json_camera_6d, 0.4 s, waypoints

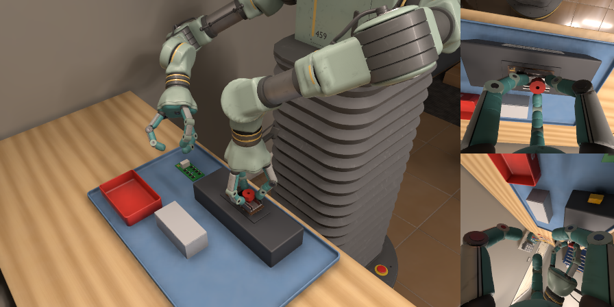R -125 -9 938, 2 97 -23, 100 -1 3, 52, tips 0 -34 135, 29 17 135, -29 17 135. L 40 87 886, 5 78 62, 97 10 -20, 32, tips 0 23 146, 21 -12 146, -21 -12 146. Base. Camera 725, -4 -78 -62
{"right": {"position": [-0.125, -0.009, 0.938], "rotation": [-0.030, 0.233, 0.972, 0.999, -0.011, 0.033], "gripper": 0.052, "thumb": [0.000, -0.034, 0.135], "index": [0.029, 0.017, 0.135], "middle": [-0.029, 0.017, 0.135]}, "left": {"position": [0.040, 0.087, 0.886], "rotation": [0.223, -0.615, 0.756, 0.974, 0.103, -0.203], "gripper": 0.032, "thumb": [0.000, 0.023, 0.146], "index": [0.021, -0.012, 0.146], "middle": [-0.021, -0.012, 0.146]}, "base": [0.000, 0.000, 0.000]}

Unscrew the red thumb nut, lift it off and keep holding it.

{"right": {"position": [-0.125, -0.010, 0.938], "rotation": [-0.030, 0.232, 0.972, 0.999, -0.011, 0.033], "gripper": 0.052, "thumb": [0.000, -0.034, 0.135], "index": [0.030, 0.017, 0.135], "middle": [-0.029, 0.017, 0.135]}, "left": {"position": [0.040, 0.087, 0.886], "rotation": [0.155, -0.621, 0.768, 0.987, 0.060, -0.151], "gripper": 0.025, "thumb": [0.000, 0.019, 0.146], "index": [0.017, -0.010, 0.146], "middle": [-0.017, -0.010, 0.146]}, "base": [0.000, 0.000, 0.000]}
